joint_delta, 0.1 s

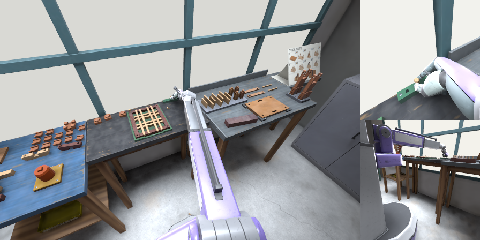R joints 19 88 205 31 -33 27, 894 -181 859, 55 54 -64, 71 -71 1, 0, tips 14 41 122, 16 66 123, 7 33 74, -8 29 69, -17 31 61. Torso joints 502. Base. Camera 32 137 1487, 67 -30 -68, -41 -91 0

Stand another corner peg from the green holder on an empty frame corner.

R500499500502501498501t500507498i500497499m500500502r500500498l501500501 B500500500
